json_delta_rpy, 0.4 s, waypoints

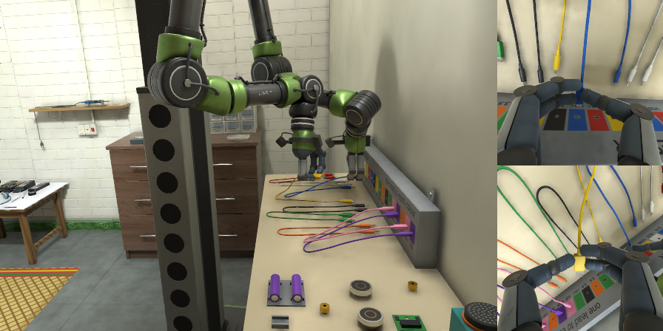R 281 -56 900, 22 29 -93, 32 88 35, 8, tips 0 -15 128, 12 8 130, -12 12 130. L 388 62 862, -3 5 -100, -12 99 5, 2, tips 0 10 125, 12 -7 130, -12 -11 130. Base. Camera 321 -1067 1225, -21 94 -27, 98 20 -5

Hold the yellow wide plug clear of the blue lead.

{"right": {"position": {"x": -0.6, "y": -1.0, "z": -0.7}, "rotation": {"roll": 0.0, "pitch": 0.1, "yaw": 0.0}, "grip": 0.00, "thumb": {"thumb_x": 0.0, "thumb_y": 4.7, "thumb_z": -2.0}, "index": {"index_x": 0.0, "index_y": -3.8, "index_z": -1.9}, "middle": {"middle_x": 0.0, "middle_y": -5.3, "middle_z": -2.4}}, "left": {"position": {"x": 5.9, "y": 1.2, "z": -4.0}, "grip": 0.00, "thumb": {"thumb_x": 0.0, "thumb_y": -16.2, "thumb_z": -11.5}, "index": {"index_x": 0.0, "index_y": 15.3, "index_z": -11.4}, "middle": {"middle_x": 0.0, "middle_y": 17.7, "middle_z": -11.2}}, "base": {"forward": -0.1, "left": 0.1, "turn_left": 0.0}}
